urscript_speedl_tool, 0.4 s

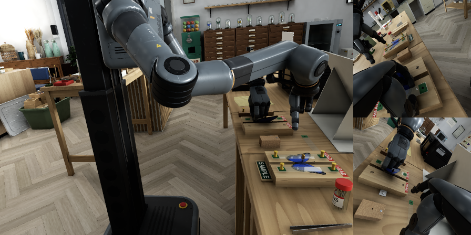R 359 297 696, 1 100 0, 46 0 89, 70, tips 16 -13 122, 29 105 124, 6 44 74, -13 40 67. L 290 367 888, -7 100 1, -6 -2 100, 7, tips 16 -29 108, 25 -60 110, 6 -44 66, -13 -42 58. Base. Camera 395, -3 35 94, 100 8 0

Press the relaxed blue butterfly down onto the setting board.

speedl(in_tool([-0.019, 0.025, 0.013, 0.00, 0.00, 0.59]), a=5) # right
rq_move(127) # right
set_thumb([0.001, 0.037, 0.003]) # right
set_index([-0.004, -0.034, 0.001]) # right
set_middle([0.000, 0.000, 0.000]) # right
set_ring([0.000, 0.000, 0.000]) # right
speedl(in_tool([0.000, 0.000, 0.000, 0.00, 0.00, 0.00]), a=5) # left
rq_move(229) # left
set_thumb([-0.003, 0.015, 0.004]) # left
set_index([0.002, -0.018, 0.005]) # left
set_middle([0.000, 0.000, 0.000]) # left
set_ring([0.000, 0.000, 0.000]) # left
set_base([0.000, 0.000, 0.000])
